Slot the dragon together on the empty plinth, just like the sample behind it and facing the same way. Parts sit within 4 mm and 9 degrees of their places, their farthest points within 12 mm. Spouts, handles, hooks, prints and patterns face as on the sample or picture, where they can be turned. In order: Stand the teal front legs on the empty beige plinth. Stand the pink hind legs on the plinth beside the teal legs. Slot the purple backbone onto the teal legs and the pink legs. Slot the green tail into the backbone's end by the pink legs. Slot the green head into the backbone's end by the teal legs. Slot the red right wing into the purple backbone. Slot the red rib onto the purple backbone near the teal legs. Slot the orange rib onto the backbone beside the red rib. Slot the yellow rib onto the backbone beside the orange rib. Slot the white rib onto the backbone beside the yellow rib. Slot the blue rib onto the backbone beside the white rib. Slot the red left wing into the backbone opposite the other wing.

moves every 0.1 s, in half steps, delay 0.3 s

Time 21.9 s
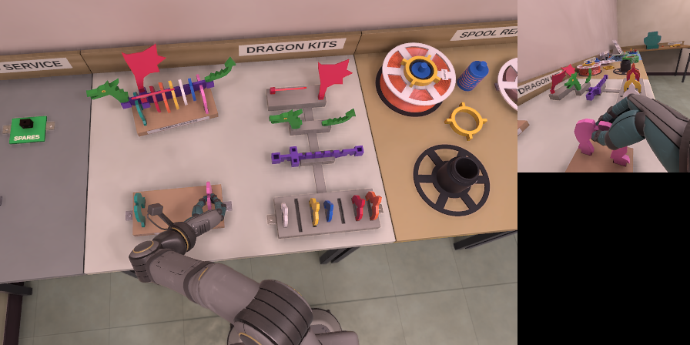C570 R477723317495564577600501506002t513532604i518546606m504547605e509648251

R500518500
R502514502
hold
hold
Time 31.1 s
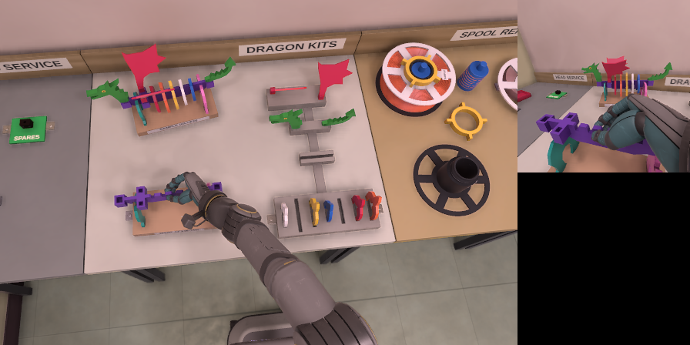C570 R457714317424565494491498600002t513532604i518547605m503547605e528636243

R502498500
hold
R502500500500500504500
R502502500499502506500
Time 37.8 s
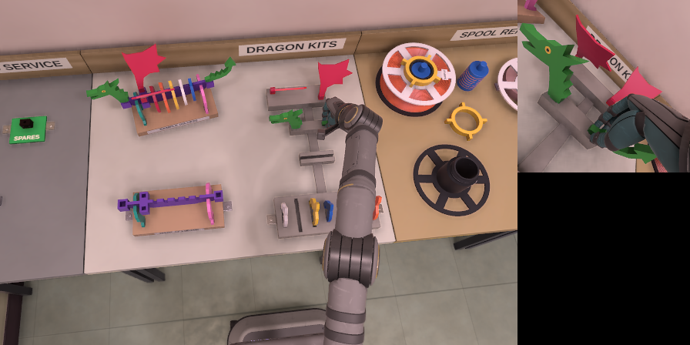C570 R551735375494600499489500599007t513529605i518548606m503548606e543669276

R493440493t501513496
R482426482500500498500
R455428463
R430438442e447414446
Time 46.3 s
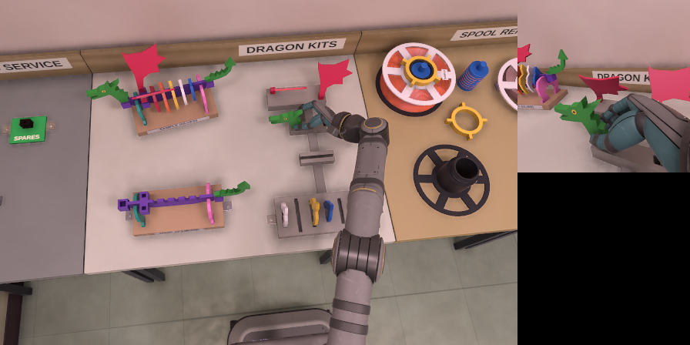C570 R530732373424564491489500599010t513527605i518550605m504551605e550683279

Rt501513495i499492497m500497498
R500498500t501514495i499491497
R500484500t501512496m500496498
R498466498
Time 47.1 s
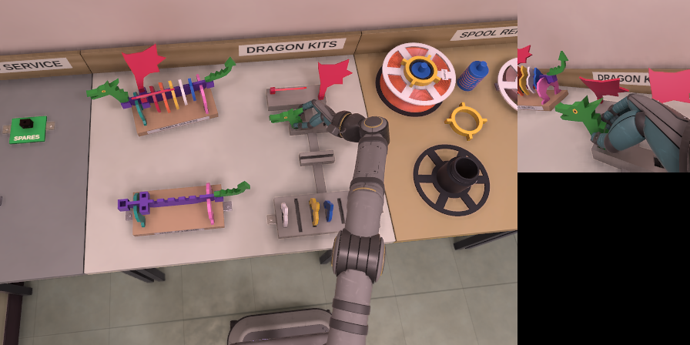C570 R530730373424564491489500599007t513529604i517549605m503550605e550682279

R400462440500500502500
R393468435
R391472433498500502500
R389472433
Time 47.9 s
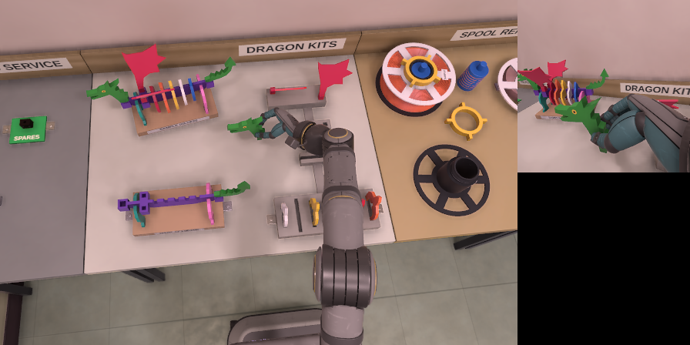C570 R503716357423563492489500599007t513529604i517549605m503550605e535653266

R391472435500500502500
R391472435
R391472435498500502500
R391472435
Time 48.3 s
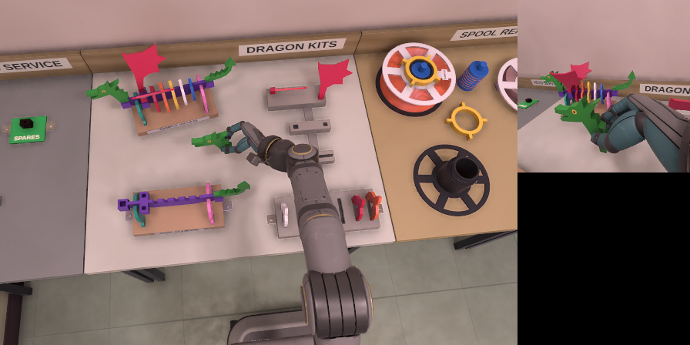C570 R483711345423563492490500599007t513529604i517549605m503550605e530644256

R391472435
R391470435500500502500
R391472433
R391472435500500502500
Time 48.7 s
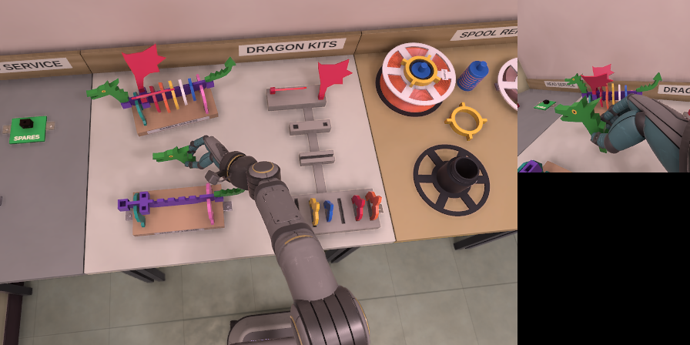C570 R466707335422563492490500599007t513529604i517549605m503550605e526639248

R396480438
R404490443
R428514456498500502500
R452534472
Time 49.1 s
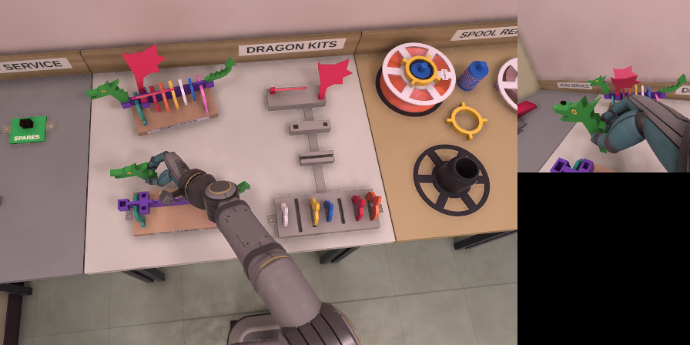C570 R445702322422562492490501599007t513529604i517549605m503550605e523637243

R478540487
R491534495
R502520500
hold
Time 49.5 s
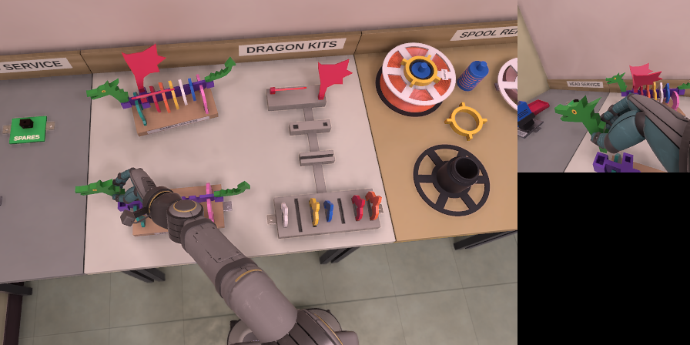C570 R430703314421561491490501600007t513529604i517549605m503550605e517638241

hold
hold
hold
hold
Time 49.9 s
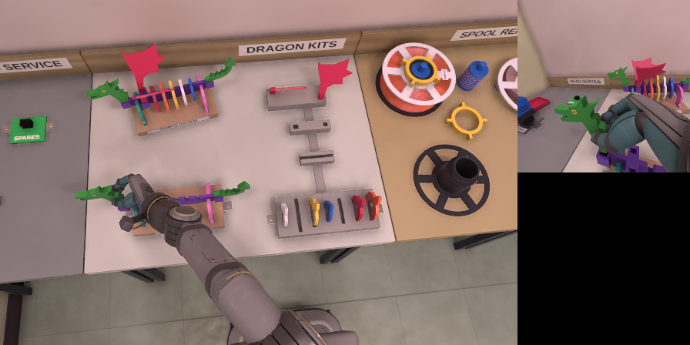C570 R429707313421561492490501600007t513529604i517549605m503550605e514639241

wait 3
R502504502500502504500
R502508502499502508500
R500510502
R500508502
R502510502
R502512500
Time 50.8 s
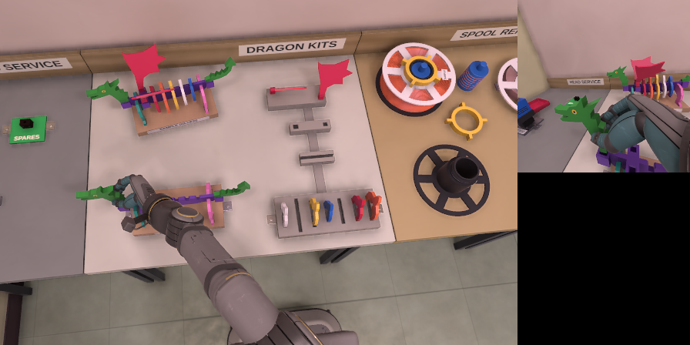C570 R429708313420560492491501600007t513529604i517549605m503550605e513639240

R502516500
R502520500
R504524501t500511497i500491497
R506528501
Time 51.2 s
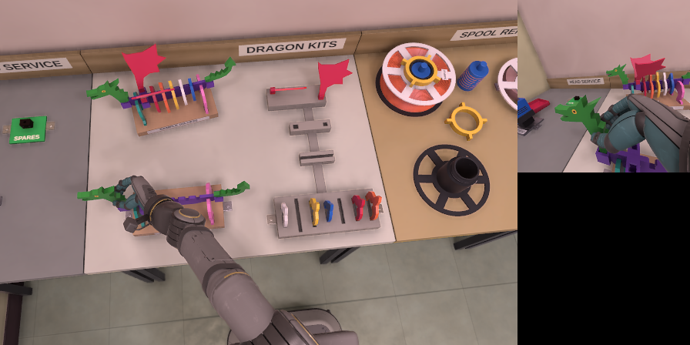C570 R429710313419558492491501600007t513529604i517549605m503550604e511640241

R504520501
hold
Rt498512496
hold
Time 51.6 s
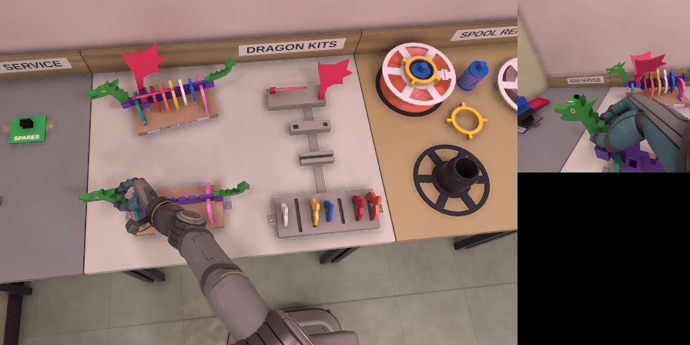C570 R429713313419558492491501600007t514529604i518549605m503549604e510641241

hold
R504504500t499506498i499495498m500498499
R504502500t501500500i500499500m500499500
R504500501t500499500i500501500m500501500
R506496501t500498500i500502500m500502500
R516484502t499498500i500502500m500503500
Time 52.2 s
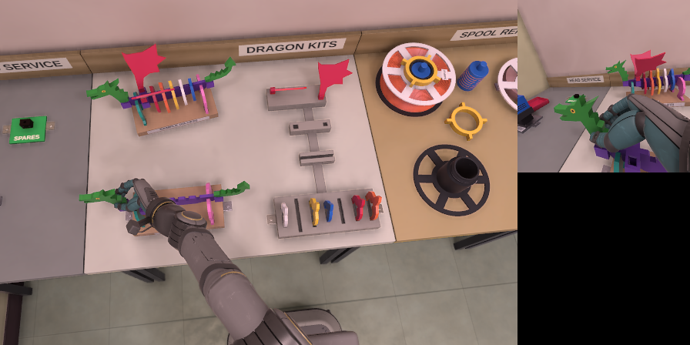C570 R429714313419558492491501600008t514529604i518549605m503550604e509642241

R527468503t500498500i500503500m500503500
R543448507496508500500t499495500i500506500m500505500
R556436509494516501500
R575434517488526497500t499497500
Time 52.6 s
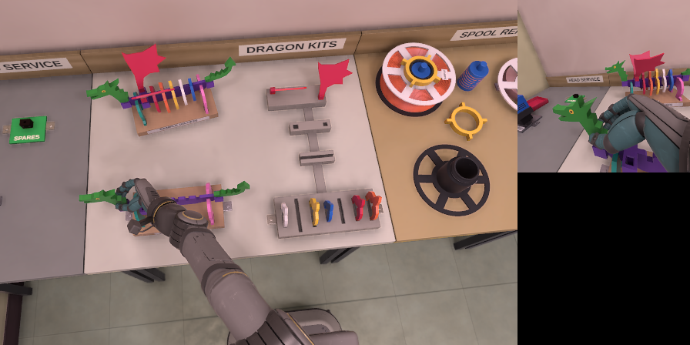C570 R430713313419558492491501600013t514526605i518551605m503552605e510641241

R583440522486532498500
R576458527488532497500m500501501
R557478523492524497500
R543492521494518497500
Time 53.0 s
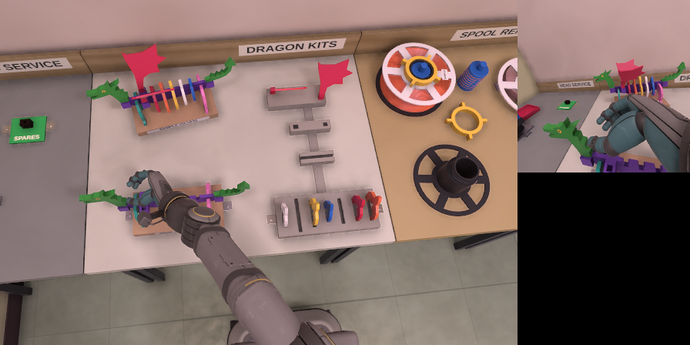C570 R439704315419558496499505600021t514522605i518557605m503556605e518636237

R539496521494514497500t499500500
R539498521496514499500e530496512
R545498525494514497500e545500521
R567504536494522497500e549500524
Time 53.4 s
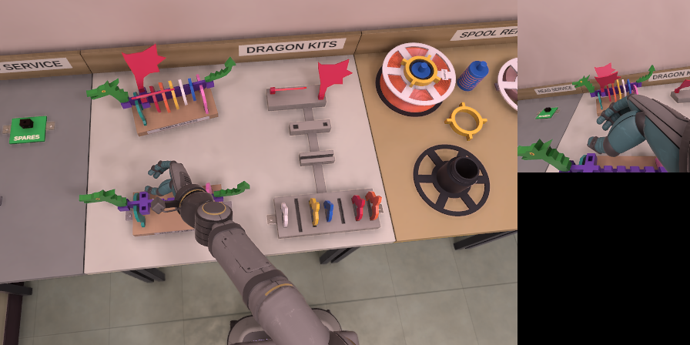C570 R451698320420560507516511598023t513522605i518557605m503557606e526633234

R589512552491530495500e541502521
R605520564491536495500e526504517
R607526567491536493500
R609528569493538493500
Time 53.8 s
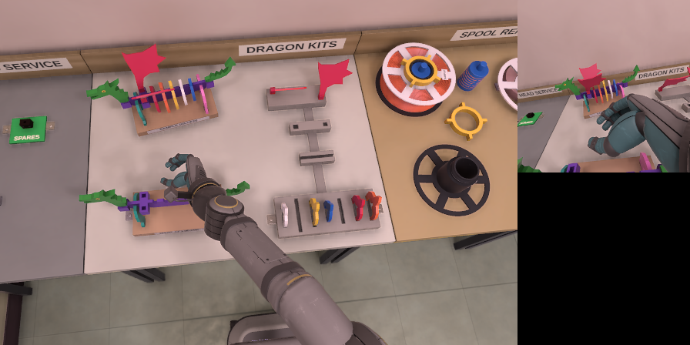C570 R460699325422562513527514595023t513522605i518557605m503557606e532633237

R607528567497538492500
R607528567499538492500
R605528568501538492500
R607528569503538492500
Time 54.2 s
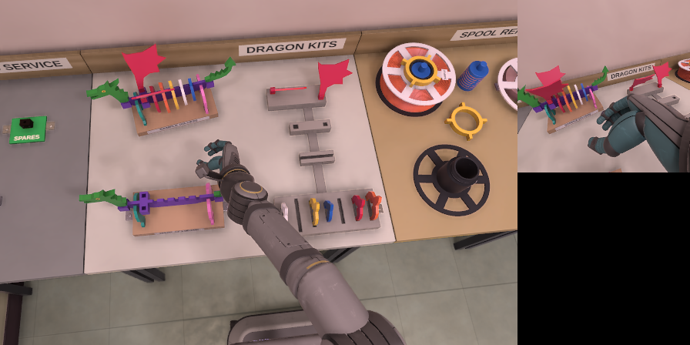C570 R476703335428565524545517587023t513522605i518557605m503557606e536634241

R605528568505538491500
R605528568507538493500
R605528568509538495500
R607528567511538495500
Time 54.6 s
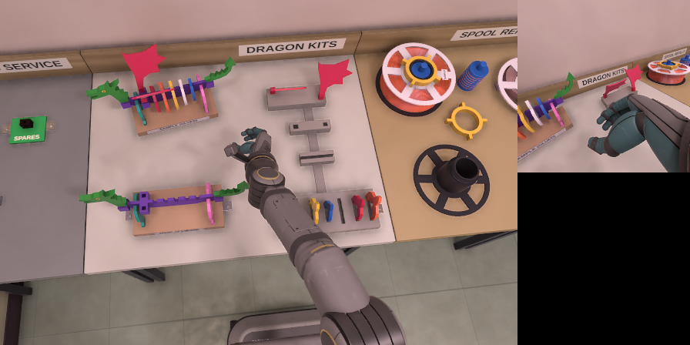C570 R497708349440568542567514573023t513522605i518557605m503557606e536636245

R607528567511538495500
R605530566514538496500
R605530566516538498500
R605530568518538498500
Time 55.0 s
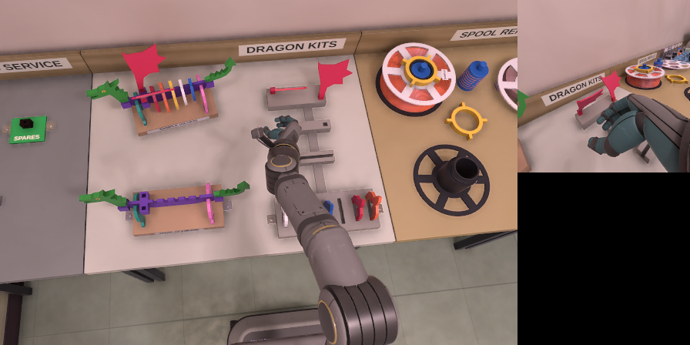C570 R516714361454568557582508556023t513522605i518557605m503557606e537640253

R603532568518538498500
R595538571518538500500
R579544573518538502500
R555548568518534502500
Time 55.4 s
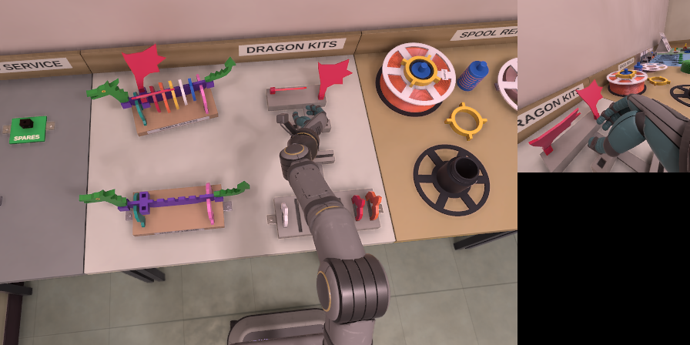C570 R533718372468563570592503539023t513522605i518557605m503557606e538648262

R527546557514526502500
R507542543510516501500
R500534534
R497530529
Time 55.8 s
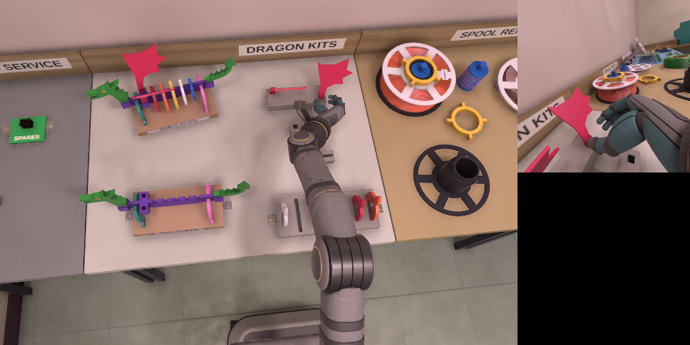C570 R548725385485555582598500518023t513522605i518557605m503557606e538663273

R497522523
R498514514
R499506506
hold
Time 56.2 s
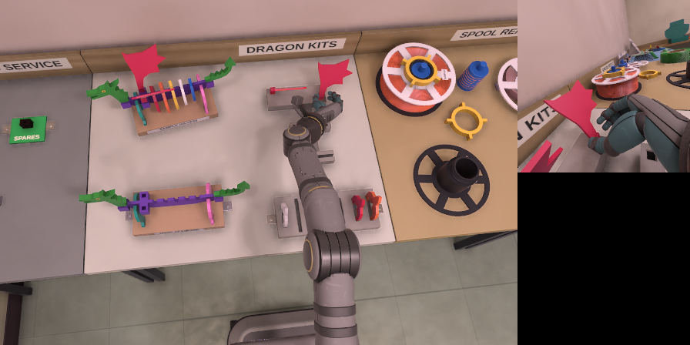C570 R549732393491552585599500511023t513522605i518557605m503557606e537676278

hold
hold
hold
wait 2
R500500498
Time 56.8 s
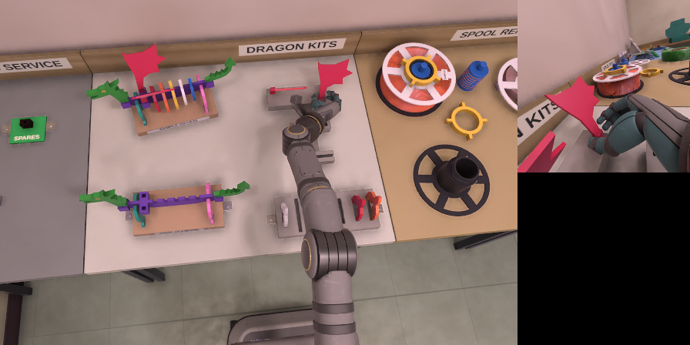C570 R549734394491551585599500511023t513522605i518557605m503557606e537679279

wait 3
R500500500t500504500i500497500m500496500
R500500502t500505500i500495500m500494500
R500502502t500505500i500495500m500494500
R500502502t500505500i500495500m500494500
R500500502t500503500i500499500m500494500
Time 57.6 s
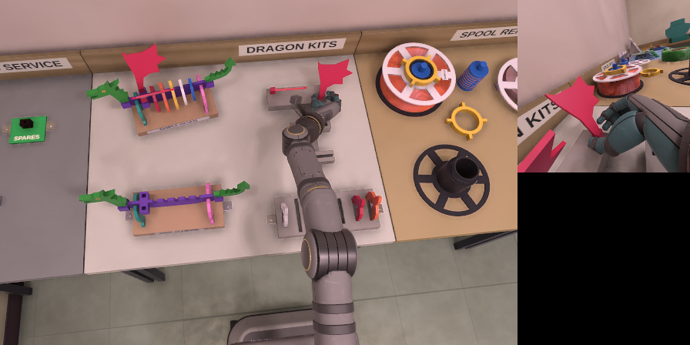C570 R549734394491551585599500511021t513522605i518557605m503556606e536679279

Rt500501499i500498499m500499499
Rt500506498i499495498m501498498
R498498502t501512496i499492497m501497497
R500484500t501515495i499491497m501495498
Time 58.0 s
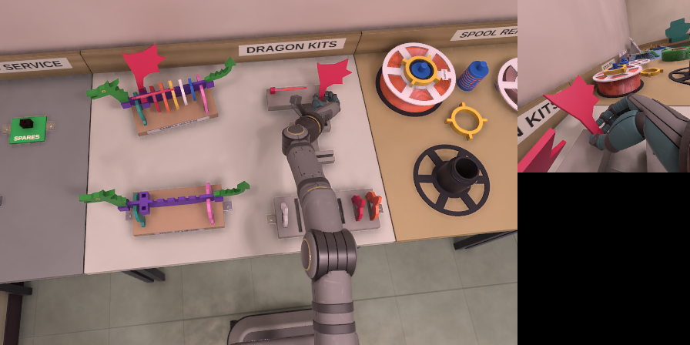C570 R549734394491551585599500511012t513526605i518553606m503550606e536680279

R500466500m500495498
R500438500t502513496
R496420499
R485400490
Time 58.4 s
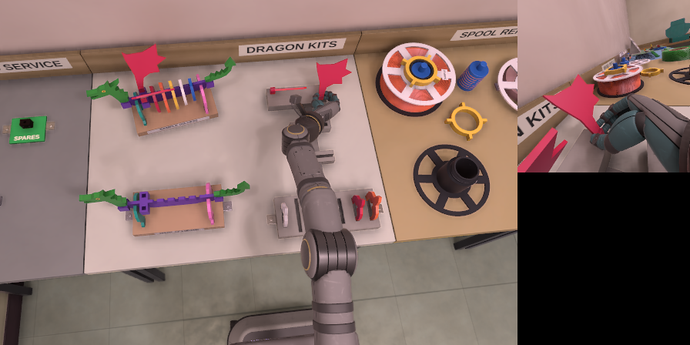C570 R549734394491552585599500511010t512528604i517551605m504550605e536680279

R471390479
R451394464
R431408450500502498500
R414434438
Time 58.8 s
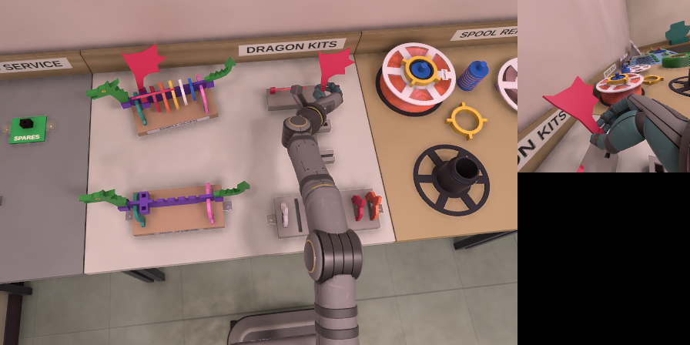C570 R548721394491551585599500511010t513528604i517551605m503550605e537672277

R403456431
R396480426
R394492424
R394500422
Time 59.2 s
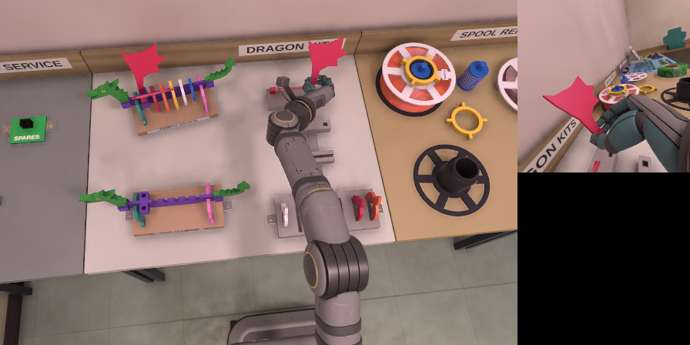C570 R537705386492551585599499510010t513528604i517551605m503550605e534659270

R394502424
R394502424
R394502424
R394502422
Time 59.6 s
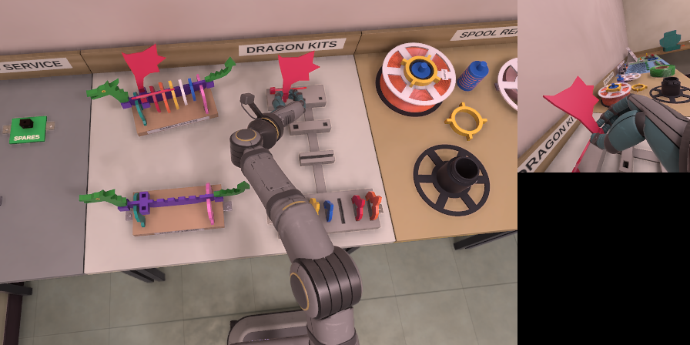C570 R519702373492551585599499510010t513528604i517551605m503550605e528651264

R394502424
R394500424500500498500
R396502424
R396502424
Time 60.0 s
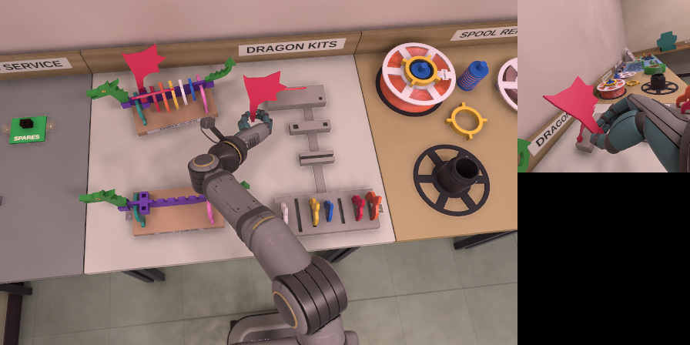C570 R500703360492551585599499510010t513528604i517551605m503550605e521649259

R396502424
R396502424
R394500424
R396500424
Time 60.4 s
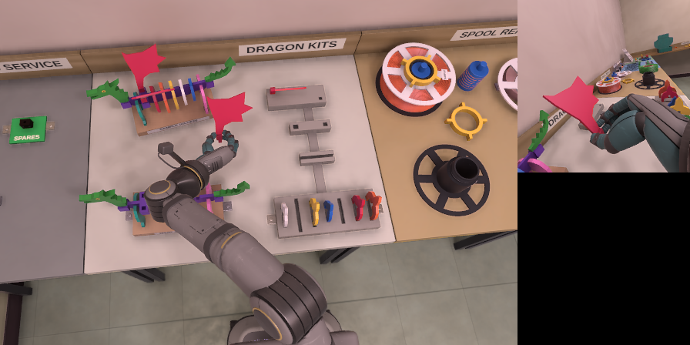C570 R481703346492551585599498510010t513528604i517551605m503550605e514650257

R396502424
R398504426
R403506429500500498500
R420516441
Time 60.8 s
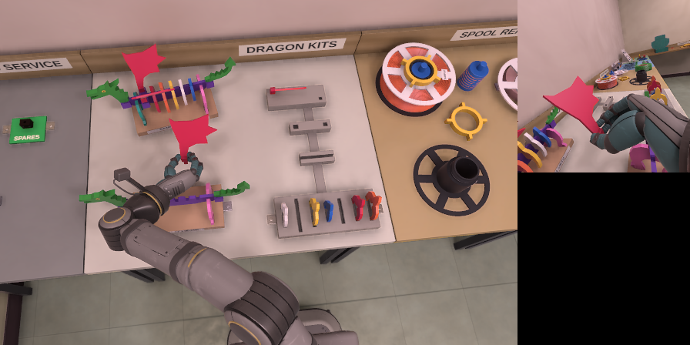C570 R462703333492552585599498510010t513528604i517551605m503550605e504654254

R440524457
R467530476
R487528492
R498520498
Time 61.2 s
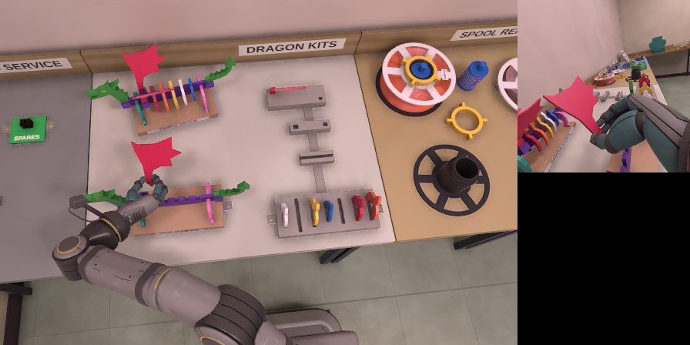C570 R445704320493552585599497510010t513528604i517551605m503550605e493663251

R502510502t500513496i501492498
hold
hold
hold
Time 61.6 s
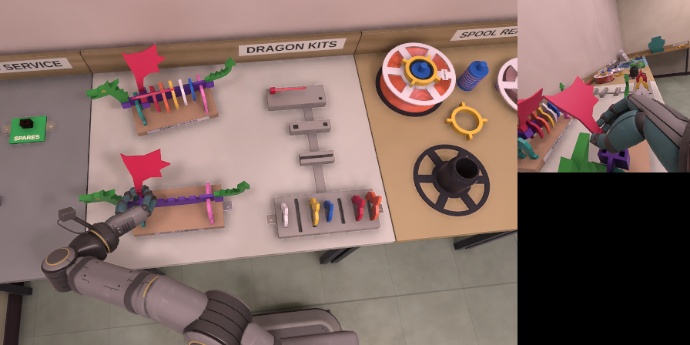C570 R440710317493552585599497510010t513528604i517551605m503550605e489668249

hold
hold
R504498501
hold
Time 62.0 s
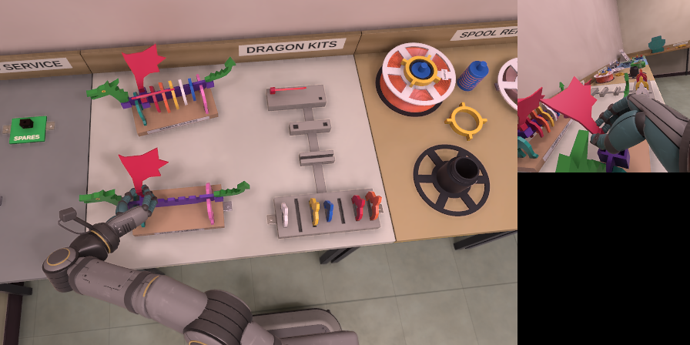C570 R440710317493552585599497510010t512528604i519551605m503550605e489668250

hold
hold
R502500502503504506500
R502502502505506511500t502513495
R504504500506508513500
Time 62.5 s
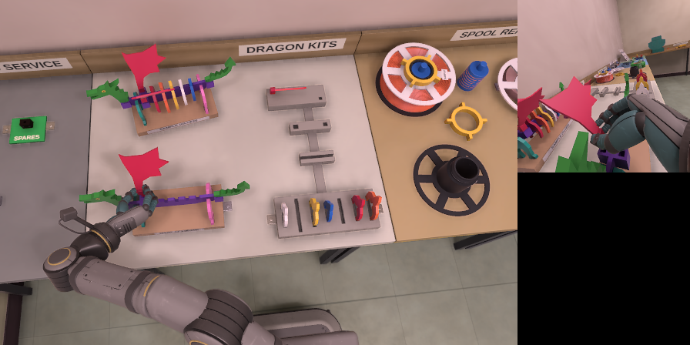C570 R441710317493552585599497510010t512527604i519551605m503550605e490667250

R504504500506506513500
R504504500
R502506500
R502508500
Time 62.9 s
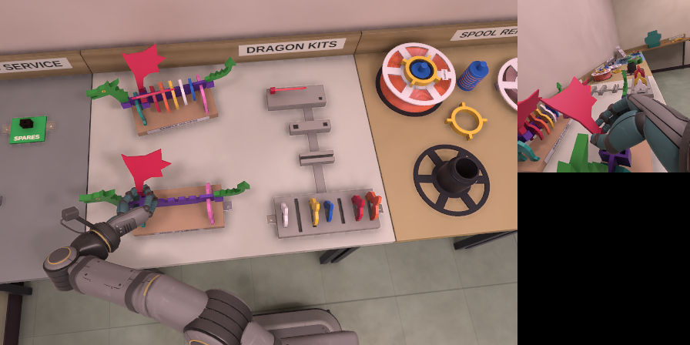C570 R441710317493549587600502507010t512528604i519551605m503550605e489668250

R502510500
R502514500501500496500
R502518500501500494500
R502524500501500494500
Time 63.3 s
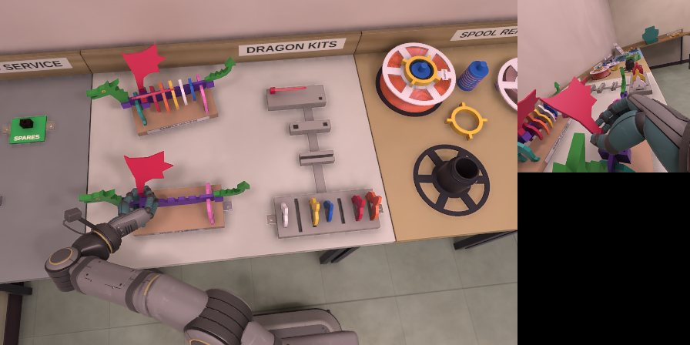C570 R441712317493548587600505506010t512528604i519551605m503550605e489668250

R502524502500500496500
R502520502
hold
hold
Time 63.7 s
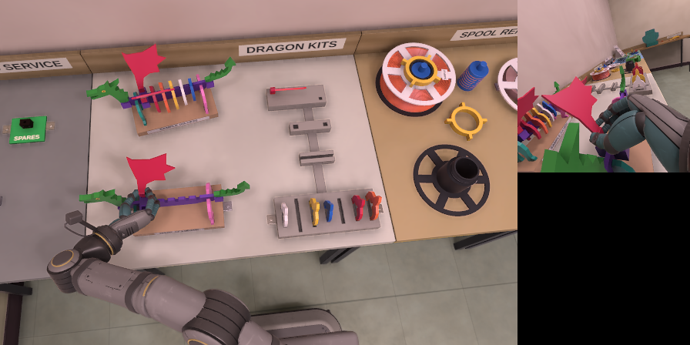C570 R441714317494547588600502506010t515528604i519551605m503550605e488670250

hold
R502504502501500494500t497512496
R502506500505500489500
R502510500
R502516500
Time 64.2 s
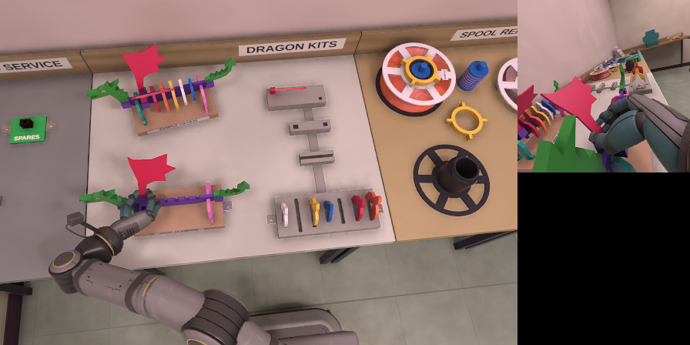C570 R441716317494547588600502506010t516528604i519551605m503550605e488671250

hold
hold
hold
Rt497509498i499494498m500497499
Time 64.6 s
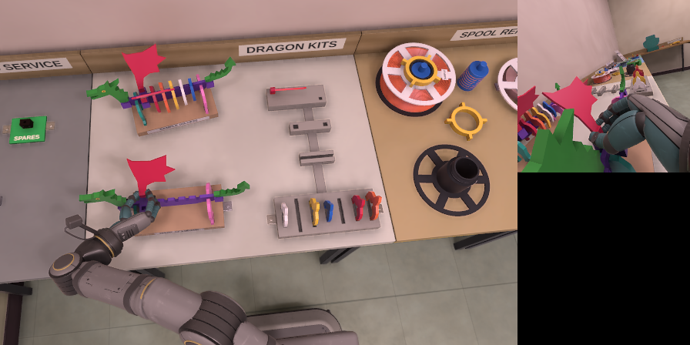C570 R441717317496545589600497506010t516528604i519551605m503550605e487673249

R504504501t499503499i500498499m500499499
R504502501t500499500i500501500m500501500
R504498498i500502500m500502500
R504488487t500499499i500502500m500503500
R509476475t500499500i500503500m500503500
R524466469498500500500t500499500
